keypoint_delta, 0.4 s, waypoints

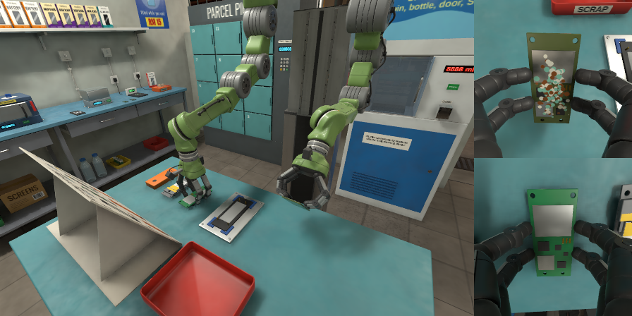R -171 481 619, -1 100 0, -77 0 63, 46, tips 18 -30 146, 18 31 146, -18 31 147, -18 -31 146. L 139 402 459, -43 70 -56, -79 0 61, 43, tips 18 29 131, 18 -29 131, -18 -29 131, -18 29 131. Base. Camera 1357, -2 48 88, 100 5 0

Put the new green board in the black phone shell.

R503482498488501509511501490t500512497i500483496m500483496r500516496 L500500500511499491488499509t500494498i500508498m500508498r500493498 B500500500
